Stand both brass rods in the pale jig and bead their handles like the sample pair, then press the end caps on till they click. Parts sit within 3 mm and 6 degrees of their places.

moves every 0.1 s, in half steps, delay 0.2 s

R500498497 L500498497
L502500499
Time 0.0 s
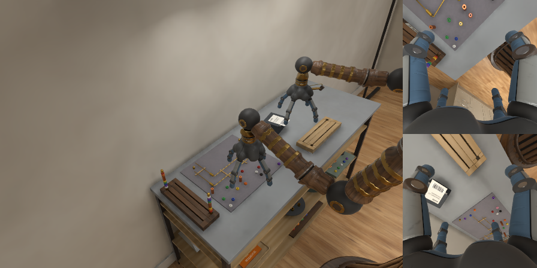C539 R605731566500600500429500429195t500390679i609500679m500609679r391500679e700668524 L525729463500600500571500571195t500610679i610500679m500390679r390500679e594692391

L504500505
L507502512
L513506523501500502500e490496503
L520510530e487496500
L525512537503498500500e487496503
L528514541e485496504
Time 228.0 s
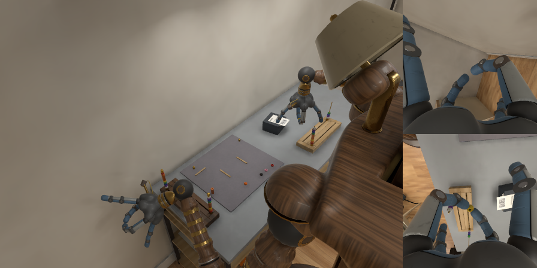C539 R611744565500600500509500600012t500485662i616500677m500516662r384500677e702680518 L394738409411536473483528594012t500516663i644500659m500484663r357500660e496766346

R583498564502498499500e519494482
R582498562e516492485
R582498562502498499500e511486491
R582498562e508490494
R580498564e503496497
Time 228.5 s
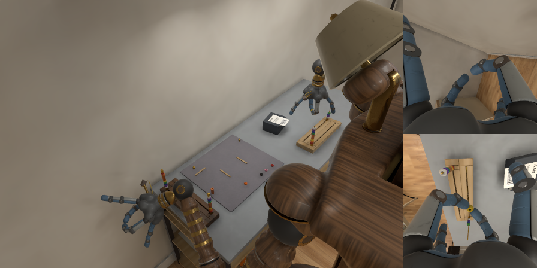C539 R634744584499600499507501600012t500485662i616500677m500516662r384500677e709678512 L394738409411536473483528594012t500516663i644500659m500484663r357500660e496765346

R580498564502498499500e497492505
R582500562e495492507
R580498564503498497500e492492509
R576498562e485492517
R571498556502498499500e482492519
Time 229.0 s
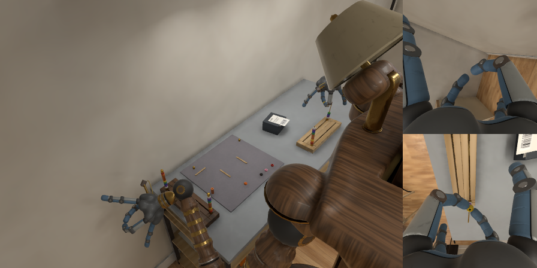C539 R657744602499600499505501600012t500485662i616500677m500516662r384500677e710675512 L394738409411536473483528594012t500516663i644500659m500484663r357500660e496766346

R554498541
R534496526
R514496511503500497500
R504496502
hold
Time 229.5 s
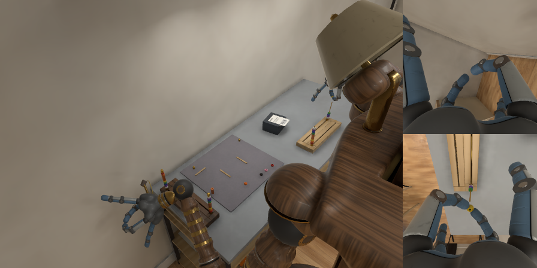C539 R672744614499600499503501600012t500485662i616500677m500516662r384500677e706674516 L394738409411536473483528594012t500516663i644500659m500484663r357500660e496766346

hold
Rm501494497
hold
R496496495
hold
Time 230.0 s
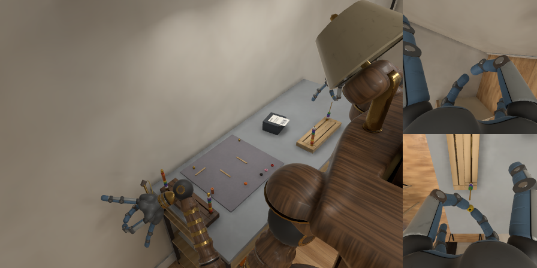C539 R673744615500600500503500600012t500485662i616500677m501516662r384500677e706674516 L394738409411536473483528594012t500516663i644500659m500484663r357500660e496766346

hold
Rm499493496
hold
hold
R502514496
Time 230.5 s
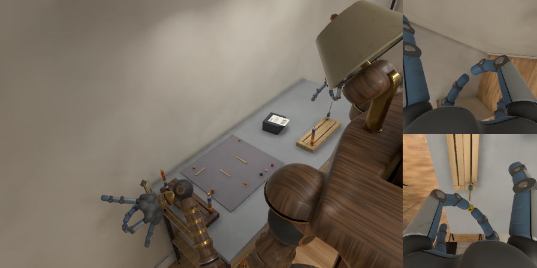C539 R672744614500600500503500600012t500485662i616500677m501516662r384500677e707674515 L394738409411536473483528594012t500516663i644500659m500484663r357500660e496766346

R503532495
R502534496
R500530497501500502500e497514500
R497538497e496516501
R499548496
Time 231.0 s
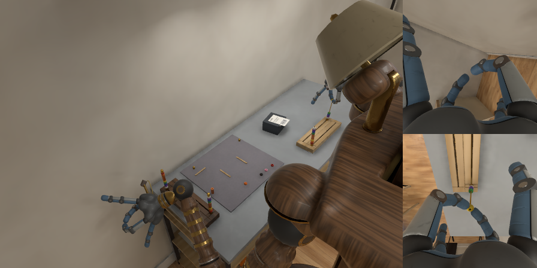C539 R673751614500600500503500600012t500485662i616500677m501516662r384500677e706677515 L394738409411536473483528594012t500516663i644500659m500484663r357500660e496766346

R499562498
R499570498
R499560498
R499540498e489516506
R499516498
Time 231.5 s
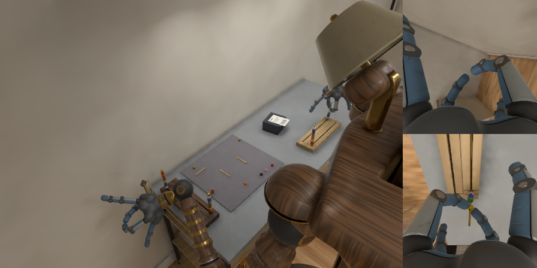C539 R672767614499600500503500600012t500485662i616500677m501516662r384500677e704685515 L394738409411536473483528594012t500516663i644500659m500484663r357500660e495766346

R499502496
hold
hold
Rt500503498m499494496
Rt500501499m500498499
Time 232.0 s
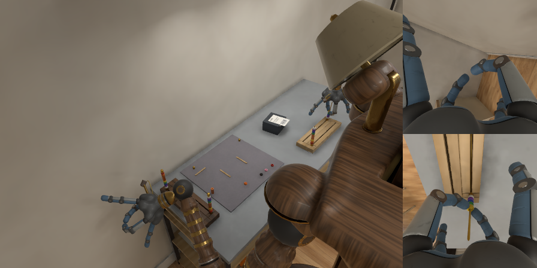C539 R672771615500600500503500600012t500485662i616500677m501516662r384500677e704687515 L394738409411536473483528594012t500516663i644500659m500484663r357500660e496766346

Rt500499500m500501500
R500496497t500499500
Rt500498500m500502500
Rt500498500m500502500
Rt500496500m500504500
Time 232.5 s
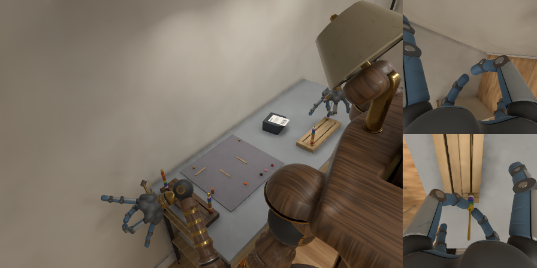C539 R672771615500600500503500600015t500483662i616500677m501518663r384500677e704687515 L394738409411536473483528594012t500516663i644500659m500484663r357500660e496766346

Ri509500496m500503500r491500496
Ri517500491r481500490
Rt500499500i519500489m499501500r480500488
R500494497i515500490r484500489
R500476497i512500491r487500490
